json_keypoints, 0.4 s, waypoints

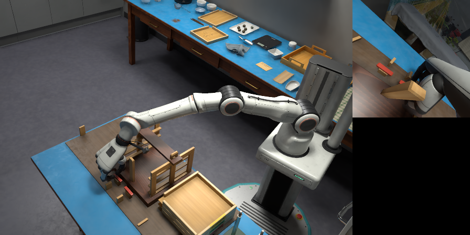R 668 -560 41, -16 -8 -98, 97 -21 -14, 0, tips 24 50 155, 26 78 158, 9 61 94, -14 58 84, -30 57 76. Base. Camera 1330 203 1255, -63 -43 -65, -61 79 7
{"arm": {"points": [686.9, -550.7, 159.0, 658.2, -558.1, 42.3, 677.6, -562.2, 39.5], "thumb": [24.4, 50.3, 155.0], "index": [26.3, 77.6, 157.6], "middle": [9.2, 61.1, 94.2], "ring": [-13.5, 57.7, 84.1], "little": [-30.1, 57.3, 76.2]}, "base": [0.0, 0.0, 0.000]}

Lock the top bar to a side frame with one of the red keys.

{"arm": {"points": [686.9, -551.1, 161.2, 658.1, -558.4, 44.5, 677.7, -562.5, 41.6], "thumb": [25.3, 55.9, 152.8], "index": [26.8, 73.1, 154.2], "middle": [9.2, 60.9, 92.6], "ring": [-13.6, 58.0, 82.5], "little": [-27.9, 56.0, 75.8]}, "base": [0.0, -0.1, 0.000]}
